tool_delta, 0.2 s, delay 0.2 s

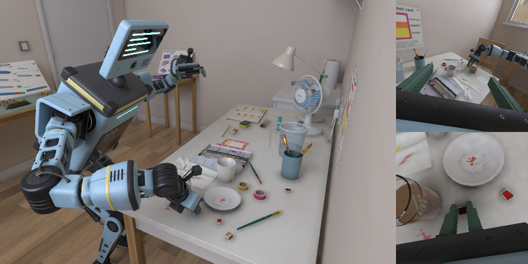R -16 552 663, 35 82 45, 79 0 -61, 18. L -30 231 1235, 21 19 -96, -98 6 -20, 110. Base. Camera 573, 0 39 92, 100 1 0

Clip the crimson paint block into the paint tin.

R512499488500500500498 L500500500
